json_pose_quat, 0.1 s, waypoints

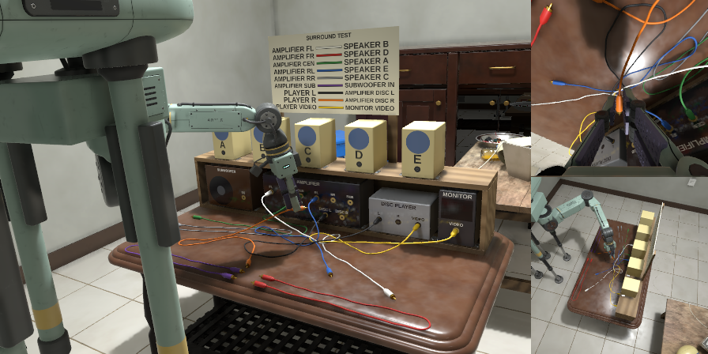R 721 -78 129, 14 -18 -97, 76 65 -1, 10. Base. Camera -380 -588 562, 85 45 -28, 45 -89 -8
{"arm": {"position": [0.721, -0.078, 0.129], "rotation": [0.103, 0.413, 0.903, -0.051], "gripper": 0.010}, "base": [0.000, 0.000, 0.000]}

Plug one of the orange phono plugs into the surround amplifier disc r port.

{"arm": {"position": [0.771, -0.122, 0.124], "rotation": [0.119, 0.229, 0.966, -0.026], "gripper": 0.000}, "base": [0.000, 0.001, 0.000]}
